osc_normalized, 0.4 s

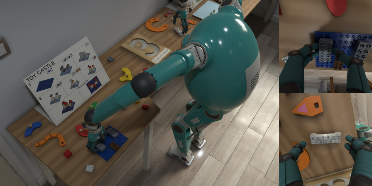R 401 -350 50, -1 0 -100, -92 39 1, 105, tips 0 -61 146, 12 61 147, -12 61 147. L 244 677 27, 0 1 -100, -2 -100 -1, 31, tips 0 25 145, 12 -23 146, -12 -24 146. Base. Camera -289 1073 1195, 38 -52 -77, -80 -59 1

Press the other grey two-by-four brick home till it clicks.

[0.000, 0.000, 0.000, 0.000, 0.000, 0.000, -0.66, 0.000, 0.000, 0.000, 0.000, 0.000, 0.000, 0.000, 0.000, 0.000, -0.002, 0.000, 0.108, 0.000, 0.000, 0.000, 0.52, 0.000, -0.009, 0.003, 0.000, 0.008, 0.004, 0.000, 0.008, 0.004, 0.000, 0.000, 0.000]
